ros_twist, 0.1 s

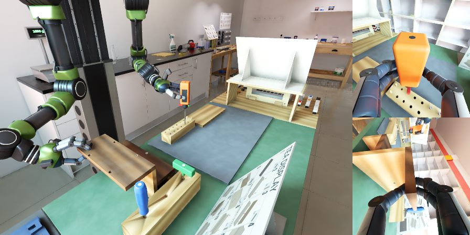R 369 -319 142, 60 80 1, 0 -1 100, 8, tips 0 -12 144, 12 13 146, -12 13 146. L 445 149 217, 81 43 -40, 45 -89 -3, 35, tips 0 24 143, 12 -28 146, -12 -27 146. Base. Camera 932 -538 534, -55 70 -46, 79 61 -1

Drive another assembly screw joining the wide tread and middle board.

right_twist: {linear: {x: 0.000, y: 0.000, z: 0.000}, angular: {x: 0.00, y: 0.00, z: 0.00}}
right_gripper: {position: 0.000}
right_thumb: {thumb_x: 0.000, thumb_y: 0.000, thumb_z: 0.000}
right_index: {index_x: 0.000, index_y: 0.000, index_z: 0.000}
right_middle: {middle_x: 0.000, middle_y: 0.000, middle_z: 0.000}
left_twist: {linear: {x: -0.004, y: 0.002, z: -0.016}, angular: {x: 0.00, y: 0.00, z: 0.00}}
left_gripper: {position: 0.020}
left_thumb: {thumb_x: 0.000, thumb_y: 0.000, thumb_z: 0.000}
left_index: {index_x: 0.000, index_y: 0.000, index_z: 0.000}
left_middle: {middle_x: 0.000, middle_y: 0.000, middle_z: 0.000}
cmd_vel: {linear: {x: 0.000, y: 0.000}, angular: {z: 0.00}}
